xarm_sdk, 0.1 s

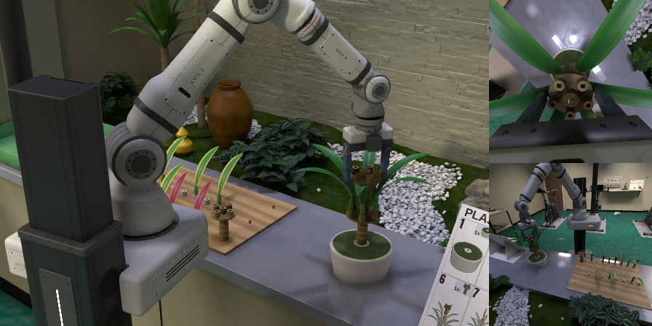R 487 -360 279, 0 0 -100, 69 -72 -1, 84. Base. Camera -988 -831 999, 80 44 -41, 47 -88 -2
arm.set_servo_cartesian([487.0, -360.1, 278.7, -179.7, -0.1, 43.6])
arm.set_gripper_position(652)
base.move(0.0, 0.0, 0.0)

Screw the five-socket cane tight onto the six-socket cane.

arm.set_servo_cartesian([487.1, -359.7, 278.7, -179.7, 0.0, 43.3])
